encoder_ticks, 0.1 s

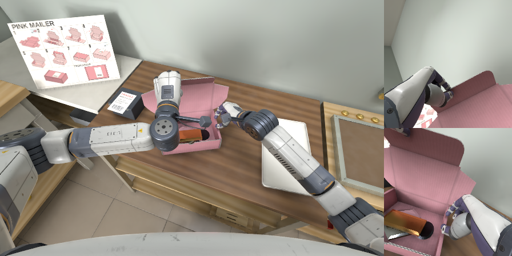R joints 19 31 -36 107 23 -52 47, 561 -100 90, 16 41 -90, 98 4 19, 13, tips 15 27 124, 15 66 125, 6 44 74, -10 40 66, -21 39 60. L joints 55 31 -85 115 -37 -83 96, 592 46 263, 84 -7 -53, -54 -8 -84, 0, tips 16 -40 123, 17 -52 126, 7 -45 63, -10 -42 56, -22 -41 51. Torso joints 776. Base. Head 0 55. Camera 120 0 658, 58 0 -81, 0 -100 0
2267,2406,1644,3270,2314,1459,2582,13,15,27,124,15,66,125,6,44,74,-10,40,66,-21,39,60,2676,2397,1079,3359,1627,1108,3138,0,16,-40,123,17,-52,126,7,-45,63,-10,-42,56,-22,-41,51,776,0,0,2048,2047,2668

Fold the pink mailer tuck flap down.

2265,2403,1641,3258,2311,1467,2579,18,11,22,125,15,67,125,7,44,75,-10,41,66,-21,39,60,2637,2388,1032,3305,1456,1104,3201,0,20,-73,105,25,-13,101,7,-45,63,-11,-42,56,-21,-41,51,776,0,0,2048,2047,2668
